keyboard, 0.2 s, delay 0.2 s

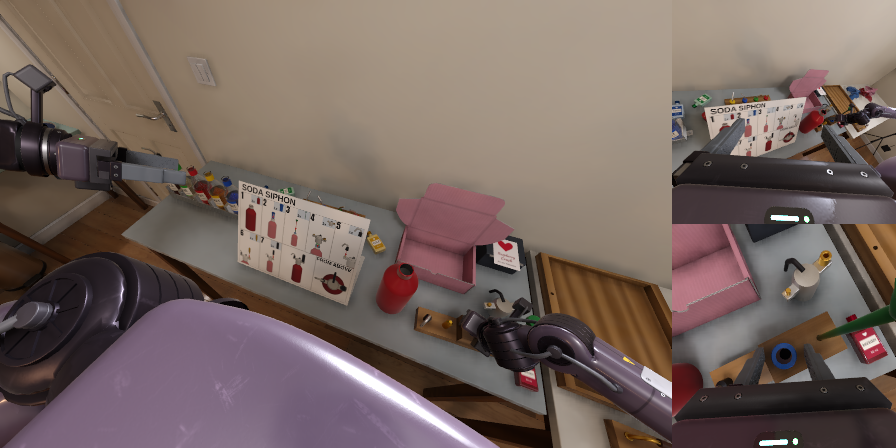R 376 641 150, 29 89 34, 76 0 -65, 56. L -284 250 316, 76 53 39, 60 -33 -73, 110. Base. Camera 725, 0 79 62, 100 0 0

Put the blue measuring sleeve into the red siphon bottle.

R> f1 x14
